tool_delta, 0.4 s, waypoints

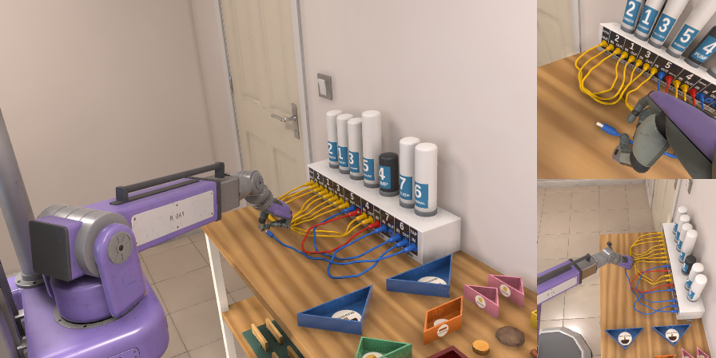R -65 730 1384, -22 96 19, 87 10 48, 7, tips 17 29 104, 18 66 105, 6 36 87, -9 32 78, -18 32 70. Base. Camera 767, -4 38 92, 99 11 0

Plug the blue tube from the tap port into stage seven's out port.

R509502535500500499499t500500500i500500500m500500500r500500499l500500500 B500500500
